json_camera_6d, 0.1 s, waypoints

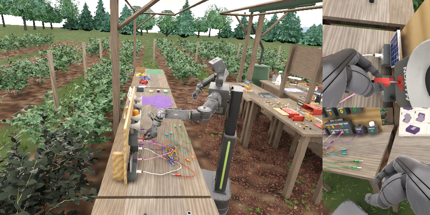R 385 -89 2333, 14 88 -45, -99 14 -2, 11, tips 12 22 105, 13 56 105, 5 37 62, -8 33 56, -17 33 50. L -114 205 1424, -75 51 41, -28 -82 50, 1, tips 9 -30 104, 15 -49 106, 5 -38 53, -8 -36 47, -18 -35 43. Base. Camera 1739, 5 -93 -35
{"right": {"position": [0.385, -0.089, 2.333], "rotation": [-0.046, -0.450, -0.892, -0.989, 0.143, -0.022], "gripper": 0.011, "thumb": [0.012, 0.022, 0.105], "index": [0.013, 0.056, 0.105], "middle": [0.005, 0.037, 0.062], "ring": [-0.008, 0.033, 0.056], "little": [-0.017, 0.033, 0.050]}, "left": {"position": [-0.114, 0.205, 1.424], "rotation": [-0.592, -0.264, -0.762, -0.283, -0.817, 0.503], "gripper": 0.001, "thumb": [0.009, -0.030, 0.104], "index": [0.015, -0.049, 0.106], "middle": [0.005, -0.038, 0.053], "ring": [-0.008, -0.036, 0.047], "little": [-0.018, -0.035, 0.043]}, "base": [0.000, 0.000, 0.000]}

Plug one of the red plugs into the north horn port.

{"right": {"position": [0.385, -0.089, 2.333], "rotation": [-0.047, -0.454, -0.890, -0.990, 0.141, -0.020], "gripper": 0.012, "thumb": [0.013, 0.022, 0.104], "index": [0.013, 0.057, 0.105], "middle": [0.005, 0.036, 0.062], "ring": [-0.008, 0.033, 0.056], "little": [-0.018, 0.033, 0.050]}, "left": {"position": [-0.114, 0.205, 1.423], "rotation": [-0.584, -0.266, -0.767, -0.282, -0.820, 0.499], "gripper": 0.001, "thumb": [0.015, -0.052, 0.095], "index": [0.017, -0.027, 0.096], "middle": [0.005, -0.038, 0.052], "ring": [-0.009, -0.036, 0.047], "little": [-0.018, -0.034, 0.044]}, "base": [0.000, 0.000, 0.000]}
